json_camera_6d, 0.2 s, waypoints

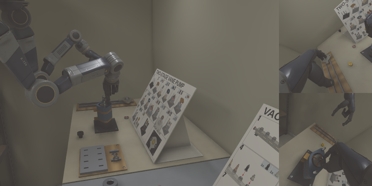R -153 36 1092, -3 95 32, -22 -32 92, 3, tips 15 34 125, 16 60 126, 6 44 72, -10 40 64, -22 40 57. L -237 -112 1299, 3 96 27, -97 9 -21, 81, tips 15 1 124, 24 -95 125, 6 -95 125, -10 -41 66, -21 -39 60. Base. Camera 1308, -2 -96 -27
{"right": {"position": [-0.153, 0.036, 1.092], "rotation": [-0.975, 0.046, -0.218, -0.222, -0.320, 0.921], "gripper": 0.003, "thumb": [0.015, 0.034, 0.125], "index": [0.016, 0.060, 0.126], "middle": [0.006, 0.044, 0.072], "ring": [-0.010, 0.040, 0.064], "little": [-0.022, 0.040, 0.057]}, "left": {"position": [-0.237, -0.112, 1.299], "rotation": [0.224, 0.254, -0.941, -0.974, 0.085, -0.209], "gripper": 0.081, "thumb": [0.015, 0.001, 0.124], "index": [0.024, -0.095, 0.125], "middle": [0.006, -0.095, 0.125], "ring": [-0.010, -0.041, 0.066], "little": [-0.021, -0.039, 0.060]}, "base": [0.000, 0.000, 0.000]}

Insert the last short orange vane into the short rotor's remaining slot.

{"right": {"position": [-0.153, 0.033, 1.091], "rotation": [-0.975, 0.047, -0.218, -0.222, -0.320, 0.921], "gripper": 0.003, "thumb": [0.015, 0.034, 0.125], "index": [0.016, 0.060, 0.126], "middle": [0.006, 0.044, 0.073], "ring": [-0.010, 0.040, 0.066], "little": [-0.022, 0.040, 0.059]}, "left": {"position": [-0.237, -0.112, 1.299], "rotation": [0.224, 0.255, -0.941, -0.974, 0.085, -0.209], "gripper": 0.081, "thumb": [0.015, 0.001, 0.124], "index": [0.024, -0.095, 0.125], "middle": [0.006, -0.094, 0.125], "ring": [-0.010, -0.041, 0.065], "little": [-0.021, -0.039, 0.060]}, "base": [0.000, 0.000, 0.000]}
